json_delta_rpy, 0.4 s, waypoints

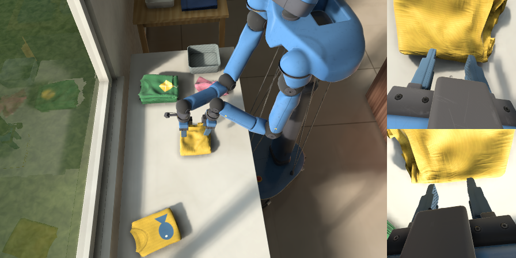R 545 30 94, 6 -4 -100, 17 98 -3, 50. L 422 50 94, 25 -8 -97, -18 -98 3, 50. Base. Camera 655 1103 1676, -9 -56 -83, -97 22 -5

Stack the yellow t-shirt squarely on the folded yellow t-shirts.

{"right": {"position": {"x": 0.1, "y": 1.5, "z": -0.3}, "rotation": {"roll": 0.6, "pitch": 0.2, "yaw": 0.0}}, "left": {"position": {"x": -0.4, "y": 1.6, "z": -0.7}, "rotation": {"roll": -0.5, "pitch": 0.1, "yaw": 0.0}}, "base": {"forward": 6.3, "left": 37.7, "turn_left": 0.1}}
